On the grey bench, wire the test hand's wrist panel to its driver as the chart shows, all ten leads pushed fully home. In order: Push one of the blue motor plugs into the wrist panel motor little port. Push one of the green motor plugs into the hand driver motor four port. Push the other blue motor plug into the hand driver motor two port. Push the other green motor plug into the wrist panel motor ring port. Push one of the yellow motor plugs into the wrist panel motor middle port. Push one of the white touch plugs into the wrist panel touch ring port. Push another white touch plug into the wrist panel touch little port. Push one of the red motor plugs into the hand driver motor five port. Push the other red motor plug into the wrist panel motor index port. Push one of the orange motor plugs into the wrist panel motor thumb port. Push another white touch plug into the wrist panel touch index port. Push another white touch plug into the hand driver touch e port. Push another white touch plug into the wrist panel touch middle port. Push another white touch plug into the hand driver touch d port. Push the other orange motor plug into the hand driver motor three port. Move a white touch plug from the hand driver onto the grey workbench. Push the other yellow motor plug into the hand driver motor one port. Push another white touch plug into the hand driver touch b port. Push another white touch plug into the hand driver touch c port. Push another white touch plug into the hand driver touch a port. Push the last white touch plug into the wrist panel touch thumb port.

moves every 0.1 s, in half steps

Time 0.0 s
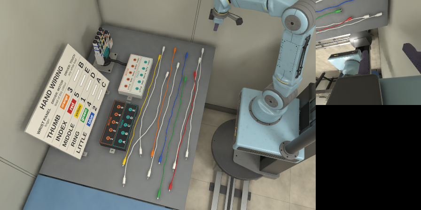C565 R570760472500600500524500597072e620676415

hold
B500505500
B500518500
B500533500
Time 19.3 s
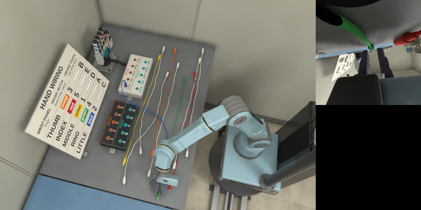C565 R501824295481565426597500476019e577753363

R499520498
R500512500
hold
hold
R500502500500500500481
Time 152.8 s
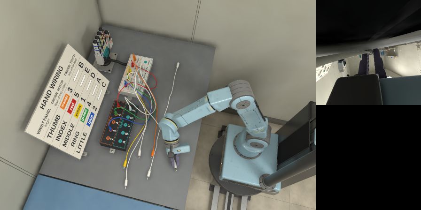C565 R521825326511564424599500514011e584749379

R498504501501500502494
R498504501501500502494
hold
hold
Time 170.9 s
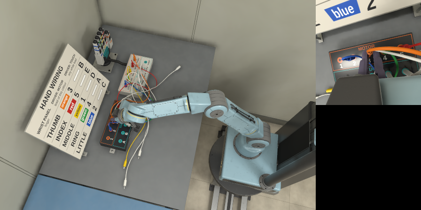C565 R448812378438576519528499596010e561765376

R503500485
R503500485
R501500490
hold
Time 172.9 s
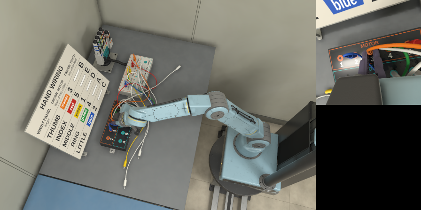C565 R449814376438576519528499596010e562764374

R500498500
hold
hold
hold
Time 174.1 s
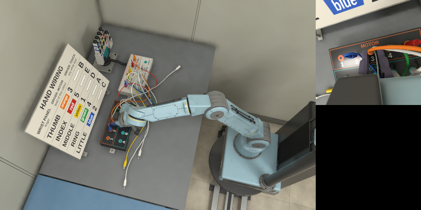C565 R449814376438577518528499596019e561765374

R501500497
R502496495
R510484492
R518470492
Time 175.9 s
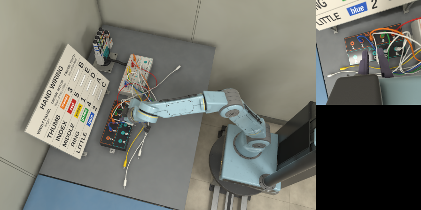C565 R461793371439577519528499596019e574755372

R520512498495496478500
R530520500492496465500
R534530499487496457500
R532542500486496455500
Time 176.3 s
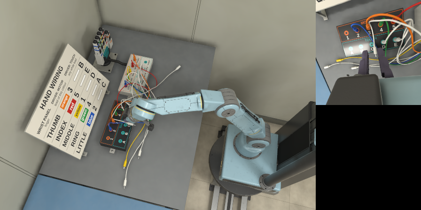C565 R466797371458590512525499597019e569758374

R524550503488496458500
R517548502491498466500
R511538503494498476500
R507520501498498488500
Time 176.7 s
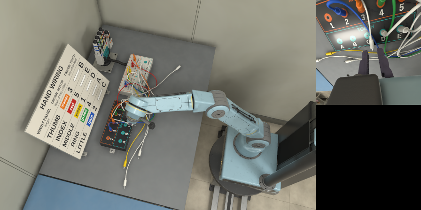C565 R470806372479598505524500597019e562764375

hold
hold
hold
hold
R498516501500506496500
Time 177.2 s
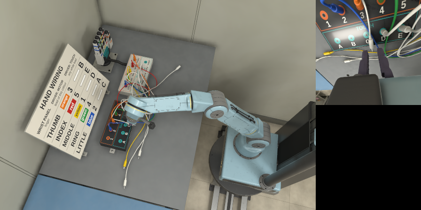C565 R471808372483598504523500597019e561765375

R496532502498510492500
R496536500499508494500
R498526501498504496500
R500522500499502498500e496504509
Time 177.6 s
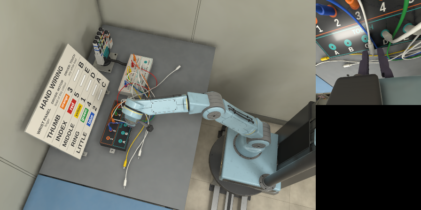C565 R470814372487599504528500596019e559767375

R498518501e499502510
R501508502
R501504502
hold
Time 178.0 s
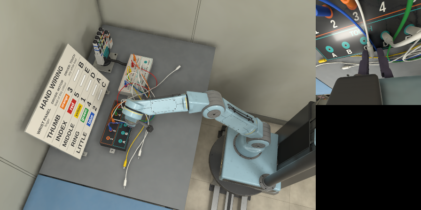C565 R470816372487599504529500596019e559767377

hold
R500502500500500500481
hold
hold
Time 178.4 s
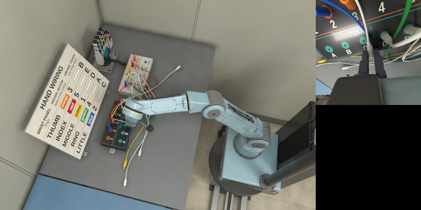C565 R471816372487599504529499596011e559767377

hold
hold
hold
hold
hold
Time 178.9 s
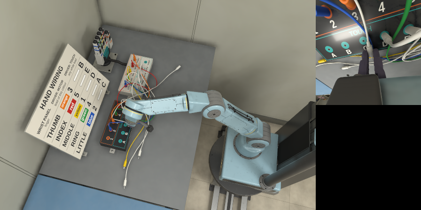C565 R471816372487599504529499596010e559767377

R501492497
R504480495500502500500
R514472492500508500500
R523472487500512500500
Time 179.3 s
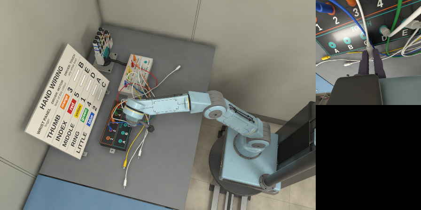C565 R472813371487599505531500595010e560766376

R524478485500512500500
R518484488500512500500
R511492494
hold
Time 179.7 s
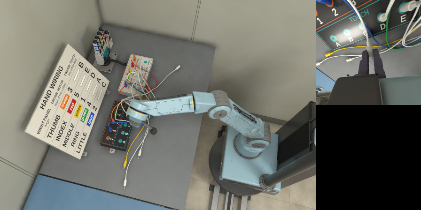C565 R476809369488599506539499592010e564762374

hold
hold
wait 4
R504478491500510500500
R511454483500522500500
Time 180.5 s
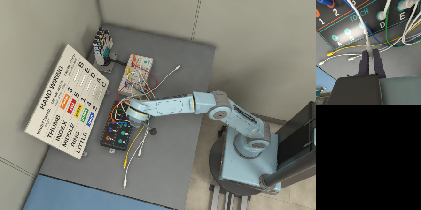C565 R476806368488599506543500590010e564762374

R516436475500532500500
R518432474500538500500
R525444466500544500500
R529466461500548500500
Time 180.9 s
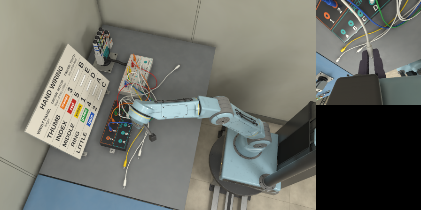C565 R481793361490599510569500573010e565761367

R530490458500550500500
R530508458502550499500
R532514459502550499500
R533516457500552500500
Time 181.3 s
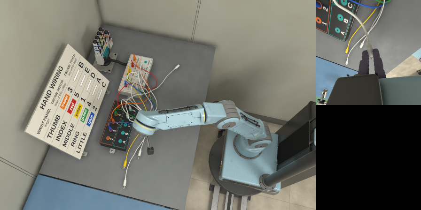C565 R488794352494599514591499542010e569758361

R531528458500552500500
R527544462500548500500
R521568468500540500500
R514580476500532500500
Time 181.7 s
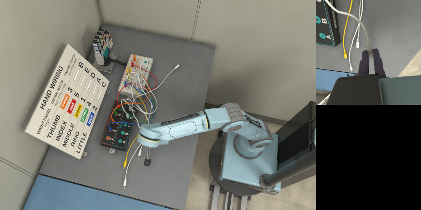C565 R493806344499599516600500510010e573756357

R510588481500528500500
R509580484500524500500
R508562489500516500500e493504499
R502542495
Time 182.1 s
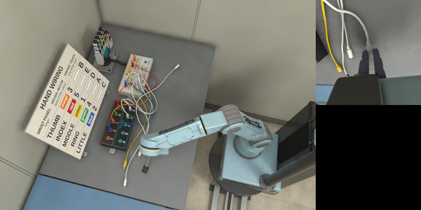C565 R495821341501599516600500495010e572756355

R500530500500502500500
R501528497
R502516499
hold
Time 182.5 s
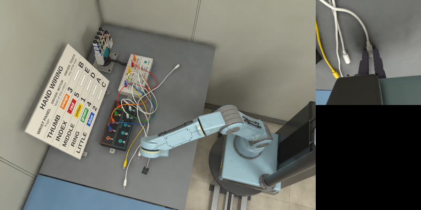C565 R495826341501599516600500494010e571757355

hold
R498500501500500500515
hold
hold
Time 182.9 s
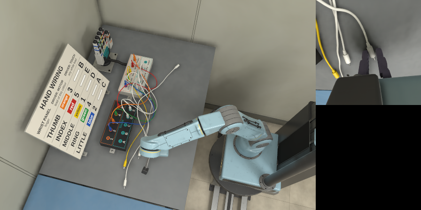C565 R495826341501599516600500494023e571757355

hold
hold
R497496499
R497492499
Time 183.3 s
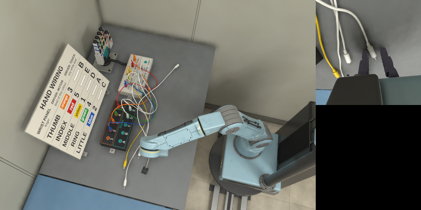C565 R494825341501599516600500494025e571757355

R498476501496502502500
R498458501492504502500
R487448498485510506500
R476454493477516508500
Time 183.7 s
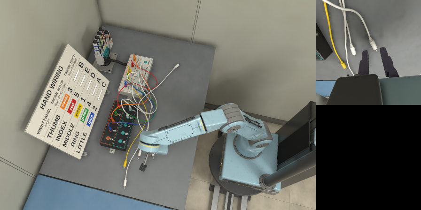C565 R492816341498600508599502489025e572756357

R461460492469522510500
R451470490463524511500
R446478489459526513500
R448484488460526515500
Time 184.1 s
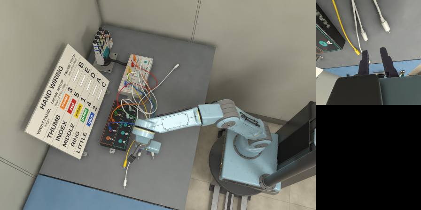C565 R483811339490598485596505472025e569758362

R445494487460526515500
R443506488459526513500
R443514488459526513500
R445518487462524514500
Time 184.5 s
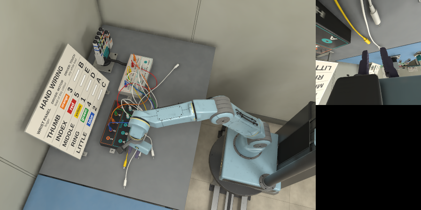C565 R470811336473587458586503450025e565761367

R457516489470520512500
R468512492477514508500
R485504497487506505500
R495504498496502502500
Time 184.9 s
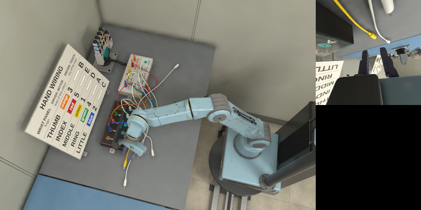C565 R464814335465579450582500442025e563763371

hold
hold
hold
hold
R494516494
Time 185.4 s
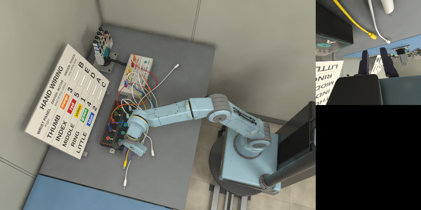C565 R464814335464579450582500442025e563763370

R491532487
R488540482
R489534481
R491528484
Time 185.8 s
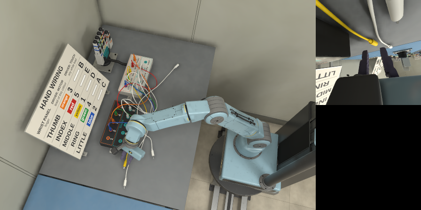C565 R462821331464579450582500442025e560766369

R496524489
R499520494
R499518498e494506510
R500512500e497504511
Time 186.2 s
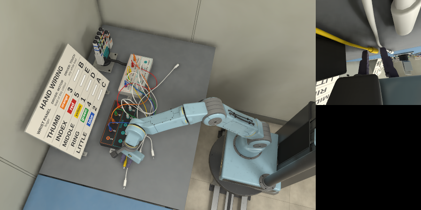C565 R461825329464579450582500442025e558767369

Re498502505
hold
R500508500500498500475
hold
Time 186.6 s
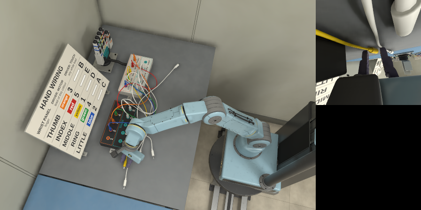C565 R461825329464579449582500442024e558767370

R499508503
hold
hold
hold
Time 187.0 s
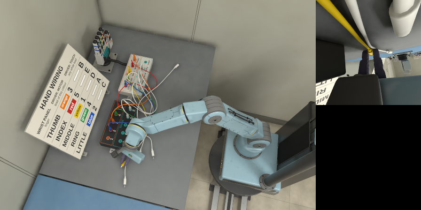C565 R462825329465578449582500443010e558767370

hold
hold
R497492504
R497476504
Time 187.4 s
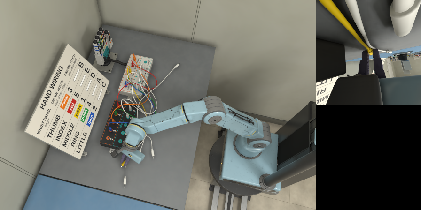C565 R461825330465579449582500443010e558767370

R500466500
R500468500
R500482500
hold
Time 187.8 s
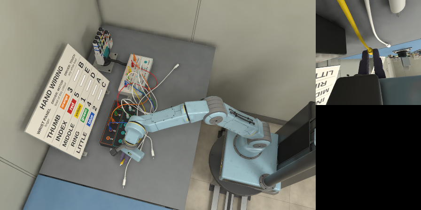C565 R461819330465579450582500443010e559766369

R500498500
hold
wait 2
R500476500508494502500
R500452500516488505500
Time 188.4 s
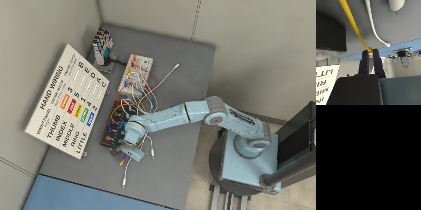C565 R461817330465580451583502444010e560766369

R498444505525478509500
R496456514535470513500
R495468519538468515500
R495478519540468514500
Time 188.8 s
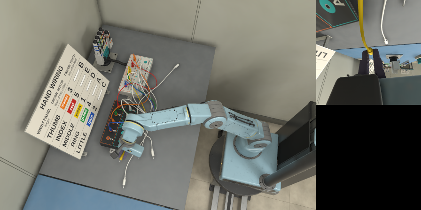C565 R461806332466587463591521465010e559767364

R493486520539468513500
R495486519539468513500
R495486521540468514500
R495484521540466514500
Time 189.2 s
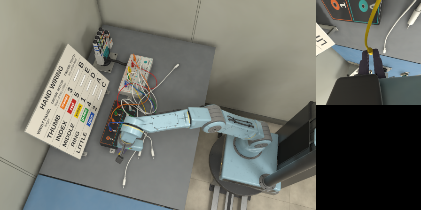C565 R460804336465591479594534493010e557769360

R494486522540468514500
R491488521540468514500
R488490520540466514500
R484494525539468513500
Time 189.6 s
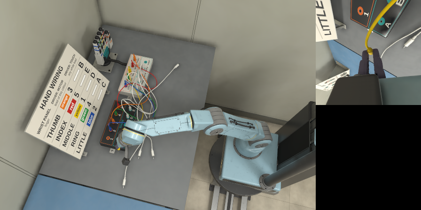C565 R458800340458591497587541528010e559768358

R480498525540468514500
R477500524540466514500
R476500527538466515500
R476500527538468515500
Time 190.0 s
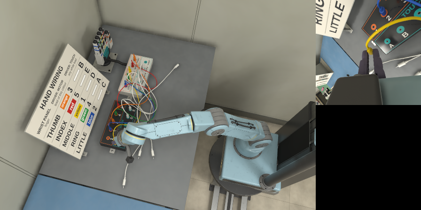C565 R453800347447584512569535563010e560767357

R476500527540468514500
R475500525537468514500
R476502527537468514500
R478506526540468514500
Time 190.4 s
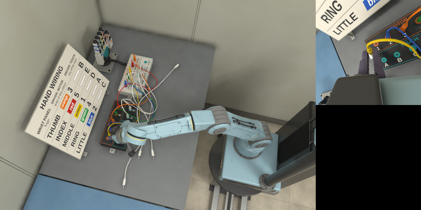C565 R448800353435573520547518586010e561765358

R479518516536470515500
R482530510532472512500
R489536506520482507500
R496534500509492504500
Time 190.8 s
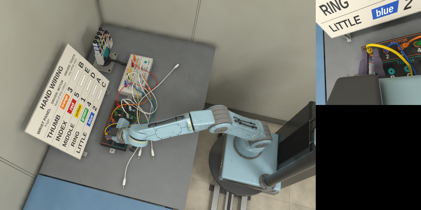C565 R444806356425562522529501596010e563764358

R499522498
R500508500
R501500502
hold
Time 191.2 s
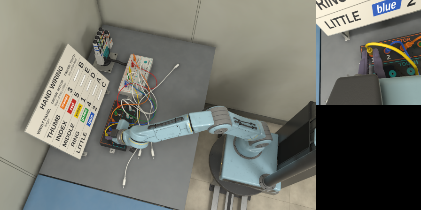C565 R444809355424562522528500596010e562764358

hold
R501504502502500499500
R501510502
R500512500502500499500
R500510500
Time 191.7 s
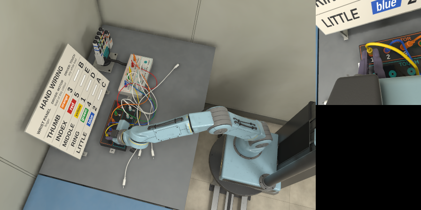C565 R444810356425562523528499596010e562764357

R500512500
R500514500
R499518503
R499522503
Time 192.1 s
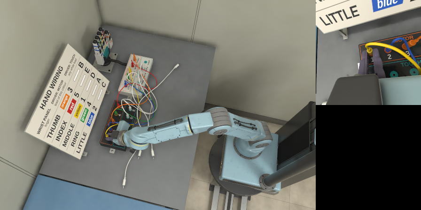C565 R444812355424561522527499596010e562764357

R499526503
R499528503
R497528504
hold
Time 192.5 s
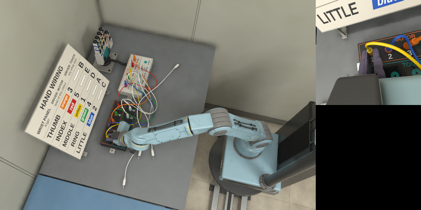C565 R444814355423560522527499596010e562765356

hold
R499510503
R501500502
R501498502
